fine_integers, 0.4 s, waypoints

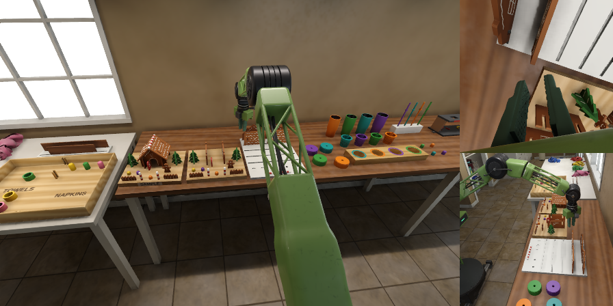R 1099 -5 118, 0 0 -100, -83 -56 0, 23. Base. Camera 27 185 757, 80 -9 -60, -11 -99 0
109857,-543,11785,27756,-14684,-47,2251,0,0,0

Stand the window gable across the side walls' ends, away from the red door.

115215,-6688,12352,23604,-20778,6,2251,4,-13,0
